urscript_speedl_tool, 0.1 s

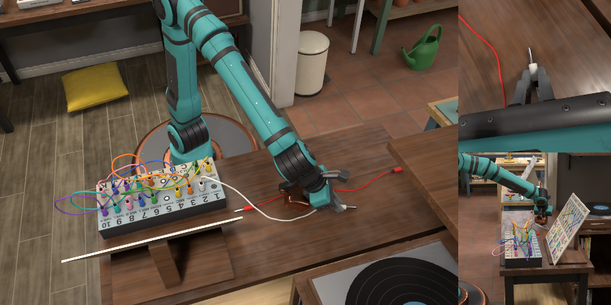R 252 910 609, 58 81 -5, -9 0 -100, 12. Camera 1726, -4 74 67, 100 6 0

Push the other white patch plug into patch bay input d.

speedl(in_tool([0.086, 0.007, -0.125, 0.16, -0.09, -0.21]), a=5)
rq_move(254)
